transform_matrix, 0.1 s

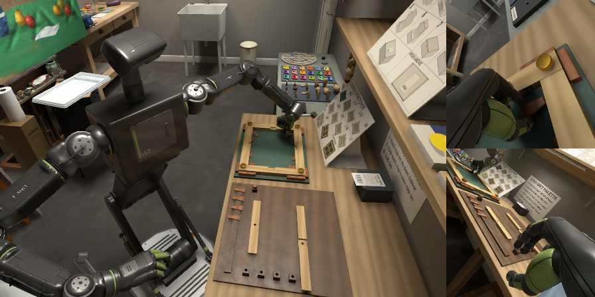R 383 -220 152, 8 50 -86, 14 85 51, 36, tips 15 22 124, 24 72 125, 6 72 125, -10 40 66, -22 39 59. L 151 729 33, -6 -7 -100, 75 -67 0, 9, tips 15 -30 125, 16 -63 126, 7 -44 69, -10 -41 60, -21 -40 55. Base. Camera 840 -385 926, -57 54 -61, 70 71 -3
right matrix: -0.988 0.137 0.076 0.383 0.157 0.851 0.501 -0.220 0.004 0.506 -0.862 0.152; gripper: 0.036; thumb: 0.015 0.022 0.124; index: 0.024 0.072 0.125; middle: 0.006 0.072 0.125; ring: -0.010 0.040 0.066; little: -0.022 0.039 0.059
left matrix: 0.662 0.747 -0.062 0.151 0.743 -0.665 -0.071 0.729 -0.095 0.001 -0.996 0.033; gripper: 0.009; thumb: 0.015 -0.030 0.125; index: 0.016 -0.063 0.126; middle: 0.007 -0.044 0.069; ring: -0.010 -0.041 0.060; little: -0.021 -0.040 0.055
base: 0.000 0.000 0.000

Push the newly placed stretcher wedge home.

right matrix: -0.988 0.137 0.077 0.383 0.157 0.851 0.501 -0.220 0.003 0.507 -0.862 0.152; index: 0.024 0.073 0.125; middle: 0.006 0.073 0.125; little: -0.021 0.039 0.059
left matrix: 0.663 0.746 -0.062 0.151 0.743 -0.666 -0.072 0.731 -0.095 0.001 -0.995 0.031; gripper: 0.000; thumb: 0.016 -0.035 0.124; index: 0.016 -0.058 0.125; little: -0.021 -0.040 0.056
